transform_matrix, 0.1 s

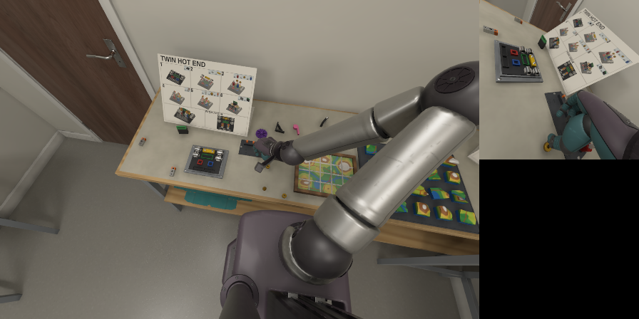R 403 133 71, 3 1 -100, 75 66 3, 23, tips 15 18 124, 15 69 125, 7 43 74, -10 40 66, -22 39 60. Base. Camera 5 163 791, 46 7 -88, 14 -99 0
matrix: -0.655 0.755 0.032 0.403 0.755 0.655 0.005 0.133 -0.017 0.028 -0.999 0.071; gripper: 0.023; thumb: 0.015 0.018 0.124; index: 0.015 0.069 0.125; middle: 0.007 0.043 0.074; ring: -0.010 0.040 0.066; little: -0.022 0.039 0.060
base: 0.000 0.000 0.000

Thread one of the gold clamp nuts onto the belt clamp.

matrix: -0.760 0.650 0.026 0.399 0.650 0.759 0.027 0.096 -0.002 0.038 -0.999 0.048; gripper: 0.015; thumb: 0.016 0.026 0.123; index: 0.016 0.063 0.124; middle: 0.007 0.043 0.073; ring: -0.010 0.040 0.065; little: -0.022 0.039 0.059
